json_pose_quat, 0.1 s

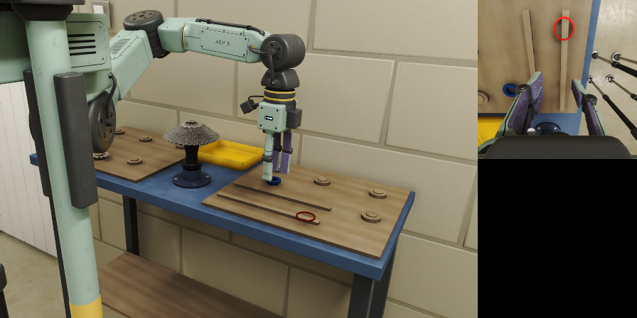R 533 -236 104, -1 1 -100, -100 -1 1, 47. Base. Camera -208 -580 424, 81 47 -35, 51 -86 3
{"arm": {"position": [0.533, -0.236, 0.104], "rotation": [0.001, -0.710, 0.704, 0.005], "gripper": 0.047}, "base": [0.000, 0.000, 0.000]}

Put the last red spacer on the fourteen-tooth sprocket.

{"arm": {"position": [0.526, -0.282, 0.084], "rotation": [-0.001, -0.710, 0.704, 0.001]}}
